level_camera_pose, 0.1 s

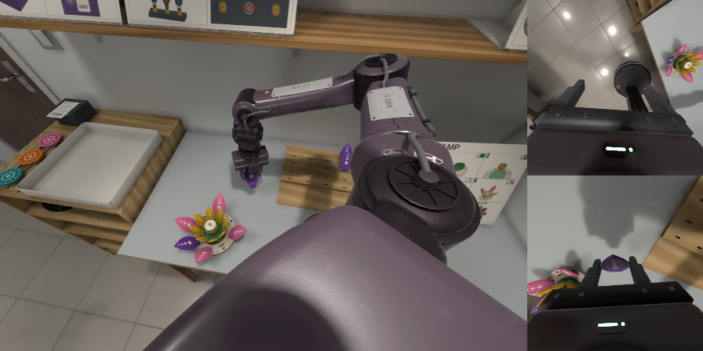R -44 593 438, -2 100 3, 96 1 27, 50. L -461 293 -8, 0 100 0, 71 0 71, 110. Base. Head -45 54. Camera 715, 0 81 59, 100 0 0
R489648360498600503596501527050 L385573248500600500571500571110 B500500500 E500500

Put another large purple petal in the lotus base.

R475647354497600504592501539041
